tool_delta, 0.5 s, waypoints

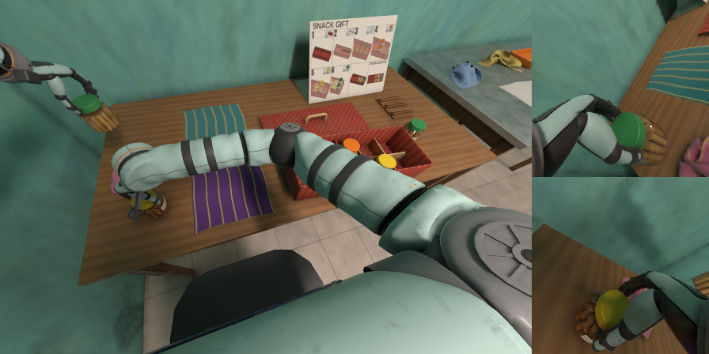R -318 465 198, 0 100 0, -97 0 23, 76, tips 12 -5 104, 18 84 106, 3 84 105. L -447 310 394, 0 100 0, -5 0 -100, 50, tips 12 -8 105, 18 -71 106, 3 -70 105. Base. Head -17 52. Camera 542, 4 86 51, 100 -4 0

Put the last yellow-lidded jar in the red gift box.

R500500500500500500475t500513500i500488500m500486500 L500500499500500500485t501477497i499513499m501509499 B500500500
